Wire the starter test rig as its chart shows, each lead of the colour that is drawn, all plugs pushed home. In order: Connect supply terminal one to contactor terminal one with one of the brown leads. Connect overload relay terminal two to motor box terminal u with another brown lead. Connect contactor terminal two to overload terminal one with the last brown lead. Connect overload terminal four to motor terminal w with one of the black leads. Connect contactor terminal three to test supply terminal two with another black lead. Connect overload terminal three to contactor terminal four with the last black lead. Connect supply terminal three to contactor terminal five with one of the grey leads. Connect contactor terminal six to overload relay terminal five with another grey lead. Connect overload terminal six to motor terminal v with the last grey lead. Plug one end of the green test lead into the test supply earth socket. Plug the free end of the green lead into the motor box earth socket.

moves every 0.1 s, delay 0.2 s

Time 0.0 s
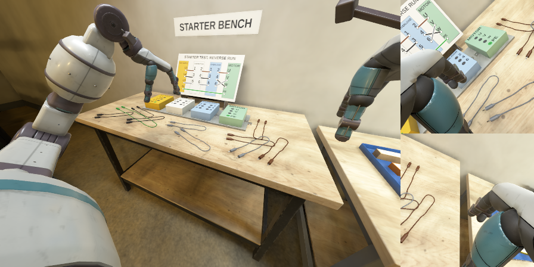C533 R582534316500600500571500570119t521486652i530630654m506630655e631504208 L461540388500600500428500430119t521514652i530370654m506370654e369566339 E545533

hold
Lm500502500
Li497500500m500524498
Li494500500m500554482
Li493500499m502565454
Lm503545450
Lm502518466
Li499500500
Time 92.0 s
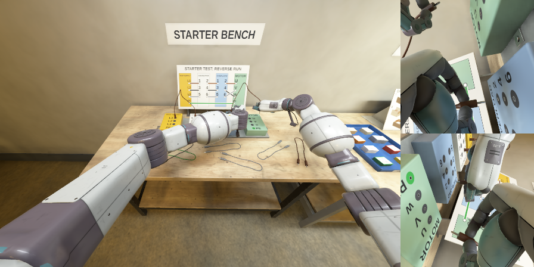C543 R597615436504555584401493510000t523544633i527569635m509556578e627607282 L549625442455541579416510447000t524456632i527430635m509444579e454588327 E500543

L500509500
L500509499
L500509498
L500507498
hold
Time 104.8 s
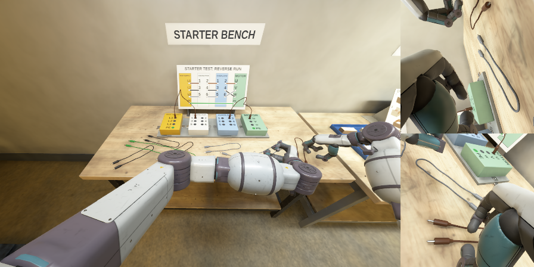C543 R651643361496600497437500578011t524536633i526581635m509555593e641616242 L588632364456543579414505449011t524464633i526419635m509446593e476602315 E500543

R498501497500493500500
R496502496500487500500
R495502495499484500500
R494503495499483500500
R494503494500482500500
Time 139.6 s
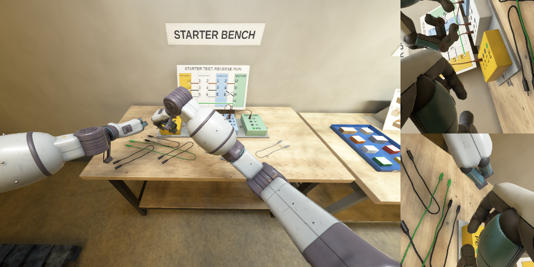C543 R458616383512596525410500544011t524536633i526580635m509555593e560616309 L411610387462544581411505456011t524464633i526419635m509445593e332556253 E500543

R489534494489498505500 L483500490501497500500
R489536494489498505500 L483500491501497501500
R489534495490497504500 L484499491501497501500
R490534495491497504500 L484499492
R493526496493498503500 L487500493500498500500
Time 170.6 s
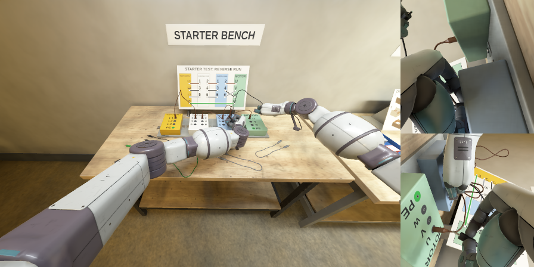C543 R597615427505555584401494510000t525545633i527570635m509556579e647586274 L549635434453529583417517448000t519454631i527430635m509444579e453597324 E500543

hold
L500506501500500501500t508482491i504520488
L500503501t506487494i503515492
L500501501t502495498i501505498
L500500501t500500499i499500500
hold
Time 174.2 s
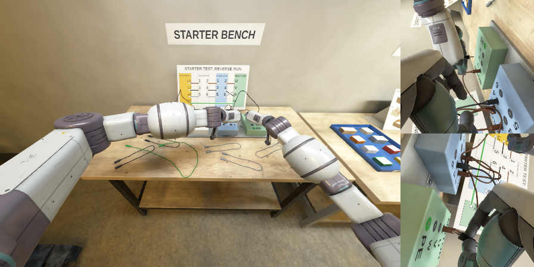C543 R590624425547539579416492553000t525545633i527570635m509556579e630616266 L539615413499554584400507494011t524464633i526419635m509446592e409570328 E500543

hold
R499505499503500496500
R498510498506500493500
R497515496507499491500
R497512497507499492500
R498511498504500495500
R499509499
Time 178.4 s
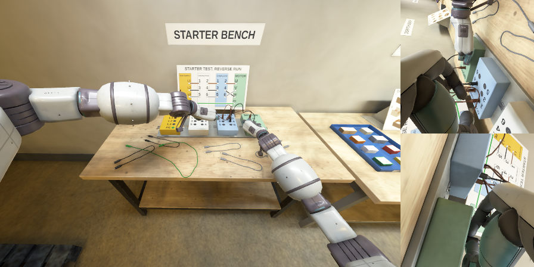C543 R587635422550524583417486554000t519545632i527573636m509556579e616634256 L505610402504570571400500506011t524464633i526419635m509446592e381542319 E500543

R494484489t504494500i499506499m500498509 L447500485489504503500e469486474
R489476483499500501500i500502500m500500507 L445501484489505503500e465504471
R482465480t501500500i500499500m500500506 L443499484489505504500e465511469
R475461479498500500500 L443499484489506503500e468515470
R467464478 L444500484489505503500e471513470
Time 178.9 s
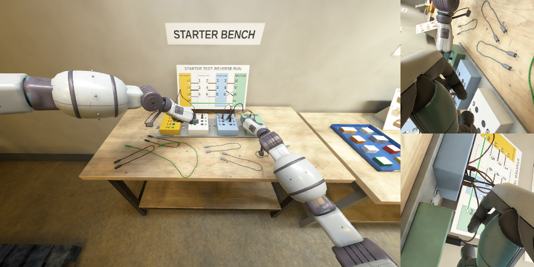C543 R584626417549525583417486554012t523536633i526581635m509554589e617633254 L478610394506581558401497515011t524464633i526419635m509446592e365528306 E500543

R461469478497500500500 L444501484489505503500e475509472
R455477477 L445499485490505504500e479506475
R451489475497500500500 L444501484489506504500e481505476
R448498474 L444501484489505504500e484504479
R448495474498500500500 L443497486490505503500e486501480
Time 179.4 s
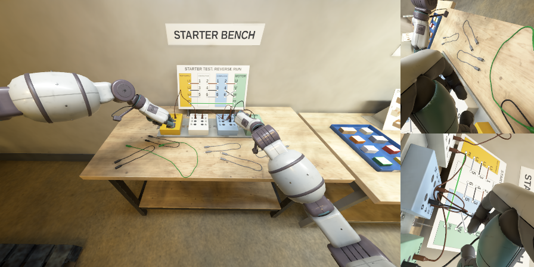C543 R565612406549528582417488554011t524536633i526581635m509554592e616633256 L450610385506590544403495525011t524464633i526419635m509446592e351533292 E500543

R447502473 L444501484489505503500e488501482
R448500473498500500500 L444500484489505503500e490500484
R448500473497500501500 L445502485489505504500e492500487
R448500473 L446507485489505504500e494500490
R449501474498500500500 L453514487489505504500
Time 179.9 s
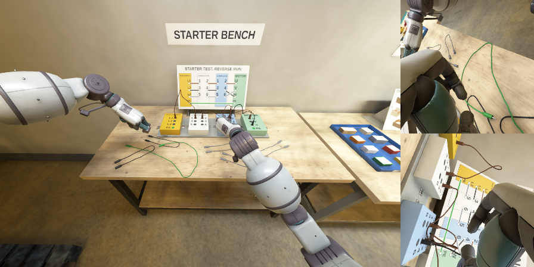C543 R539611392549531581417490554011t524536633i526581635m509554592e599643256 L422610377506596527406496534011t524464633i526419635m509446592e344535281 E500543

R448500474498500500500 L462518490490505504500
R448500474497500500500 L471526492491505504500
R448500474497500500500 L478530494492504503500
R448499474497499500500e471503509 L483532496493504503500
R448499473e488494523 L486534497493504503500
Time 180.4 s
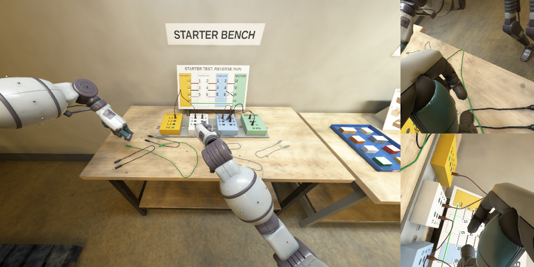C543 R512611379549535580417491554011t524536633i526581635m509554592e578651256 L402619370502599511410497543011t524464633i526419635m509446592e342537279 E500543

R449499473498500500500e492490530 L488534497494503503500e509508514
R450503474497500500500e485491527 L489535497494503502500e510510514
R451506475497499500500e475497514 L488532497494503502500e510510514
R455513477497499500500e471504499 L488532497494503502500e511512514
R463520481e473508490 L492522497
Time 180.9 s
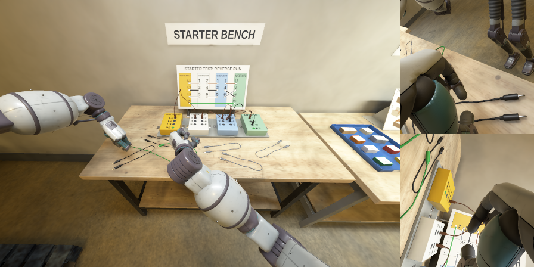C543 R486611365548538579416493554011t524536633i526581635m509554592e568649265 L395635368499600500413499549011t524464633i526419635m509446592e346543286 E500543

R471522485498500501500e480507488 L497509499499501501500
R478526487
R480528489498499500500
R482531491498499500500
R484529492
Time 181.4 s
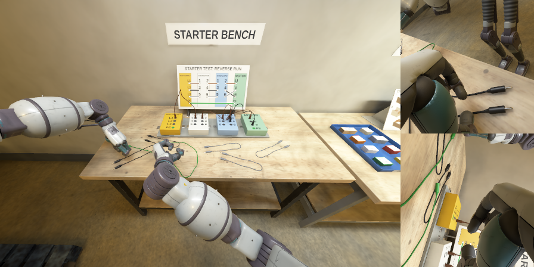C543 R471620358548540578416495554011t524536633i526581635m509554592e556652262 L392643367497600496414500551011t524464633i526419635m509446592e350546290 E500543

R489521494
hold
hold
hold
hold
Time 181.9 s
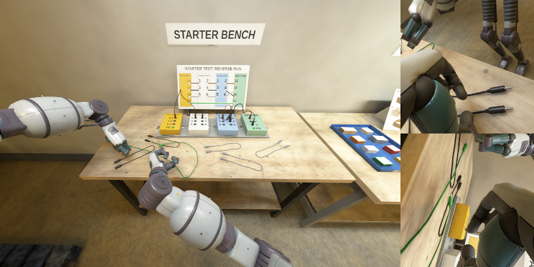C543 R464631354547541578416495554011t524536633i526581635m509554592e554654256 L392643367497600496414500551011t524464633i526419635m509446592e350546290 E500543

L492508494
L484515488
L481520485
L485518488
L491517493
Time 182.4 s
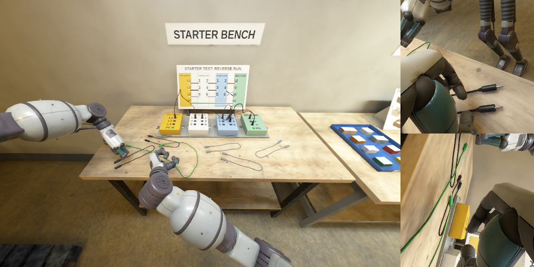C543 R464632354547542578416495554011t524536633i526581635m509554592e554654256 L389646365497600495414500551011t524464633i526419635m509446592e348547288 E500543

L497515497500501500500
L500513500e504503505
L500509500
hold
hold
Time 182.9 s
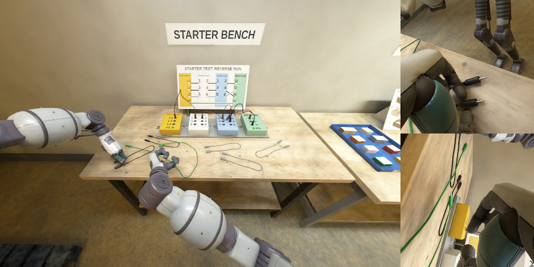C543 R464631354547542578416496554011t524536633i526581635m509554592e554654256 L385654362498600496414500551011t524464633i526420635m509446592e347551286 E500543

L499504500
Li500499502
Lt500500501
L499503500t500498501i500502502
L499501500t500496500i500504501
L499500500t500496500
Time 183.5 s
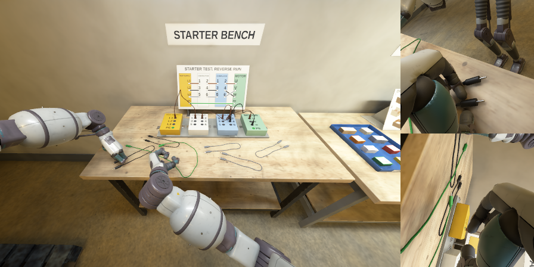C543 R464632354547542578416495554011t524536633i526581635m509554592e554654257 L385654362497600496414500551011t524464633i526420634m509446592e348551287 E500543

Lt500497500i501504500
Lt500498500i501504500
Lt500498500i500504500
Lt500497500i500504501
Lt500496500i500504501
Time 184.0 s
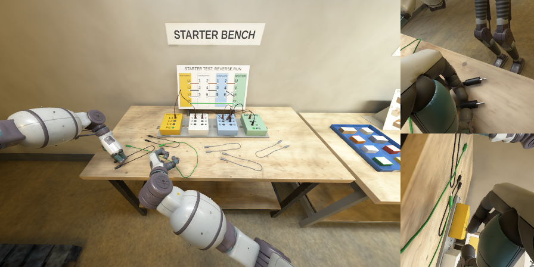C543 R464632354547542578416496554011t524536633i526581635m509554592e554654256 L385654362497600496414500551003t524459633i527426635m509446592e348550287 E500543

Lt500499499i500501499
Lt501496497i501504497m500500498
Lt501493496i502507496m500501496
Lt501492496i502507496
Lt500491497i501508497m500500496
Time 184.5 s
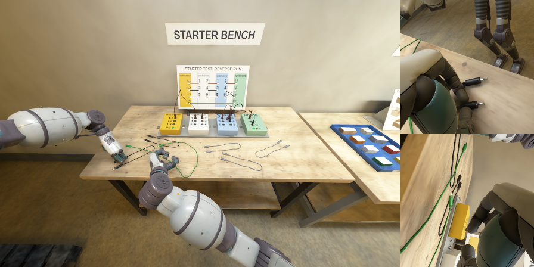C543 R464632354547542578416495554011t524536633i526581635m509554592e554654256 L385654362497600496414500551000t524458633i527429635m509446592e347550287 E500543

Lm500500496
Lt501492497i501509496m500500496
L500499500t501491496m500500496
L500492500m500500496
L500482500500498500500
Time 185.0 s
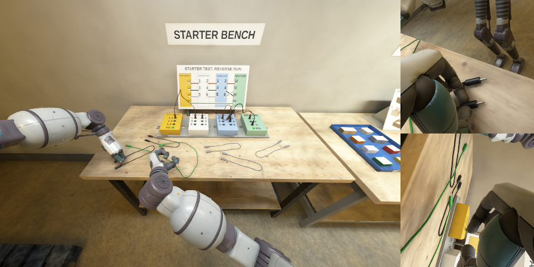C543 R464632354547542578416495554011t524536633i526581635m509554592e554654256 L385654362497600496414500551000t524456633i527430635m509446585e347550287 E500543

L501468499500495500500m500499497
L501457496499493500500e488482483
L502448495499491500500e487477481
L503443495500489500500m500499499e486478478
L504441494500488500500e485481473
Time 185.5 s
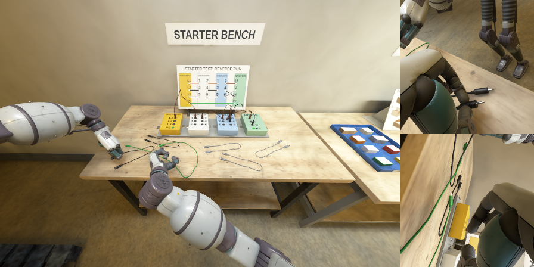C543 R464632354547542578416496554011t524536633i526581635m509554592e554654256 L386642361497600495412500547000t524456633i527430635m509445580e344546282 E500543

L504442493500488500500e487482475
L505443491499488499500
L506442489499488499500
L507444487499489500500
L507444487499489500500e491488476
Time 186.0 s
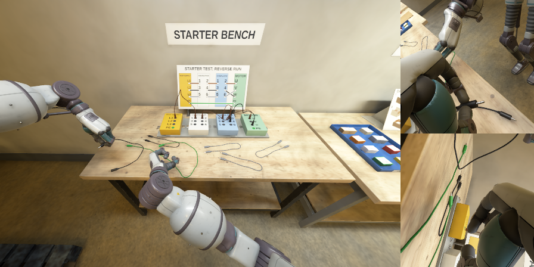C543 R464631354547542578416495554011t524536633i526581635m509554592e554654256 L388613358498600495404500528000t524456633i527430635m509444579e337536269 E500543

L508443487500488499500e492488477
L510444488500488499500
L517447489500488500500
L527452493499487500500
L540463498499487499500
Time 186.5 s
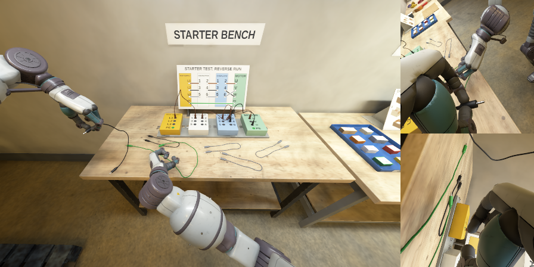C543 R464632354547542578416495554011t524536633i526581635m509554592e554654256 L392584351499600494400500508000t524456633i527430635m509444579e332531257 E500543

L550474503499487499500e504488509
L556483507500488499500e506486514
L558486508500488499500e508485517
L558489508500489499500e509487520
L558488508501489499500e511485522
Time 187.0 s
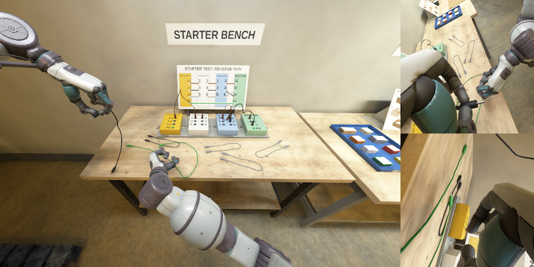C543 R464632354547542578416496554011t524536633i526581635m509554592e554654256 L409567350500600493401500488000t524456633i527430635m509444579e333525258 E500543

L557489508501489500500e513484524
L558488508501488499500e516481525
L558488508501488499500e518480527
L558489508501489499500e521477528
L555490507501490499500e523477528
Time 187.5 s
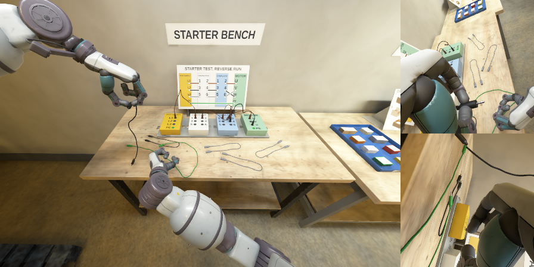C543 R464632354547542578416496554011t524536633i526581635m509554592e554654256 L441560354502600493406499466000t524456633i527430635m509444579e340517270 E500543

L550491507501490499500e523477525
L539494506501492500500
L528494504501494500500
L520495503501496499500t501492497i502510495
L517496503500496499500
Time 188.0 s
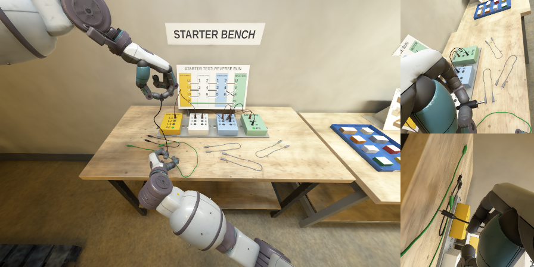C543 R464631354547542578416496554011t524536633i526581635m509554592e553654256 L467555357503600493413499450000t524456633i527430635m509444579e351505283 E500543

L518497503500496499500
L518497503501497500500e510488507
L512498501501498500500
hold
L499501500
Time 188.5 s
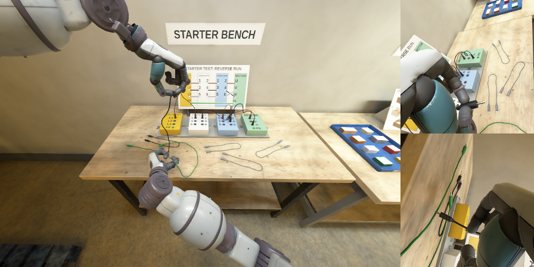C543 R464631354547542578416496554011t524536633i526581635m509554592e554654256 L477553358504600494417500444000t524456633i527430635m509444579e357500288 E500543

hold
hold
hold
hold
hold
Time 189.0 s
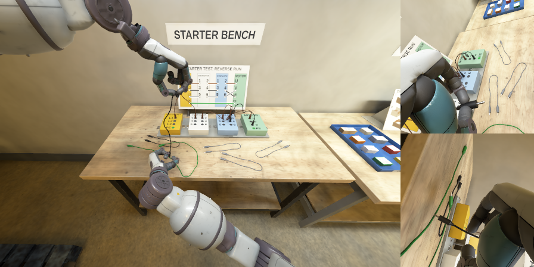C543 R464632354547542578416496554011t524536633i526581635m509554592e554654256 L478553359504600494418500443000t524456633i527430635m509444579e358500288 E500543

hold
hold
hold
hold
hold
